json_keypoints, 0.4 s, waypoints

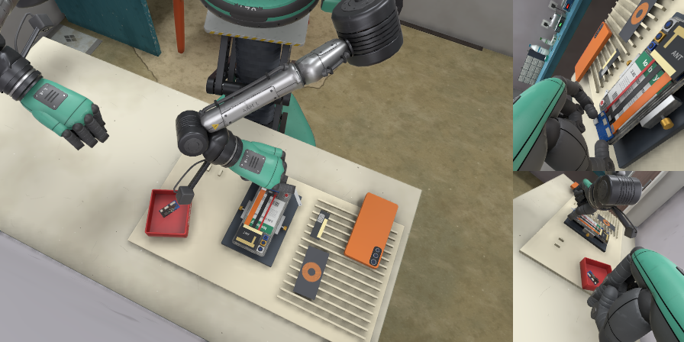R 535 -207 129, 5 19 -98, 27 94 20, 0, tips 21 44 80, 18 47 124, 6 44 74, -10 40 67, -23 39 60. L 529 124 36, -28 25 -93, -27 -95 -17, 17, tips 16 -24 107, 17 -68 108, 7 -45 64, -10 -42 57, -22 -41 53. Base. Camera 836 132 720, -43 -6 -90, -18 98 2
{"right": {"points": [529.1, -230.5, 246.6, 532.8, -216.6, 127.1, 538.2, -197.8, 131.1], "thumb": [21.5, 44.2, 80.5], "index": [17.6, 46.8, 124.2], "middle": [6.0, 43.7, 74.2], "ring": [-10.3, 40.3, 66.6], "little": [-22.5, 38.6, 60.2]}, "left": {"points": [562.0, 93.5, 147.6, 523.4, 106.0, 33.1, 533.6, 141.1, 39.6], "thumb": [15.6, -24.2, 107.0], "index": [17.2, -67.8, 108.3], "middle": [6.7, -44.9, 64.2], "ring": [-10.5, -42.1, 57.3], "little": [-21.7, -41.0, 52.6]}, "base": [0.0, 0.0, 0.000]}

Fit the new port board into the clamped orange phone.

{"right": {"points": [529.4, -230.8, 246.3, 533.1, -216.9, 126.8, 538.5, -198.0, 130.8], "thumb": [21.4, 44.4, 80.6], "index": [17.4, 47.5, 124.8], "ring": [-10.3, 40.3, 66.5], "little": [-22.3, 38.6, 60.4]}, "left": {"points": [566.7, 93.8, 146.7, 527.6, 110.7, 33.9, 533.6, 131.8, 37.2], "thumb": [15.0, -27.0, 105.8], "index": [18.0, -62.9, 106.4], "middle": [6.6, -44.9, 64.1], "ring": [-10.7, -42.4, 56.9], "little": [-21.3, -40.9, 52.6]}}
